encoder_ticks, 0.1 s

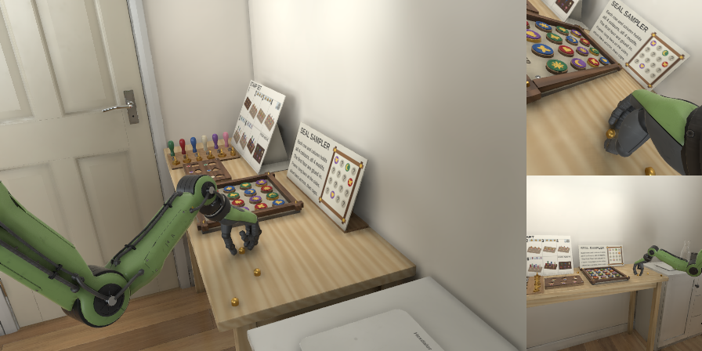R joints 21 13 92 -78 21, 589 -276 18, -1 0 -100, 93 -37 -1, 27, tips 15 26 124, 23 68 125, 6 68 125, -10 40 66. Torso joints 688. Base. Camera -78 -804 561, 77 51 -39, 53 -85 -7
2283,2198,3092,1159,2286,27,15,26,124,23,68,125,6,68,125,-10,40,66,688,0,0,2048

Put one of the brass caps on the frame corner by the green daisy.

2280,2197,3086,1170,2287,27,15,25,125,24,68,125,6,68,125,-10,41,67,688,0,0,2048
